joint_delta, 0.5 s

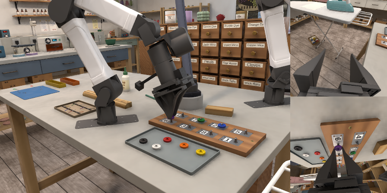R joints 66 -25 144 38 98 20, 155 -113 39, 29 30 -91, -69 72 2, 21. L joints -67 -15 153 47 24 73, 273 360 114, 82 -39 -41, -50 -85 -19, 75. Camera 783 -287 290, -95 15 -29, 17 98 -5

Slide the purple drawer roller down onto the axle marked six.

R500503500496498500490
